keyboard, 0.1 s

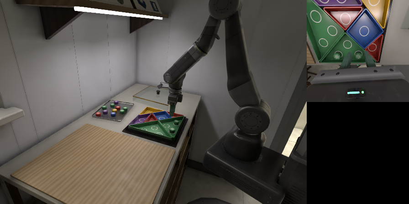R 134 465 873, -1 100 0, 30 0 95, 40. Base. Camera 548, 2 42 91, 100 -6 0

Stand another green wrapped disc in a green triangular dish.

> a25 r2 w8 q4
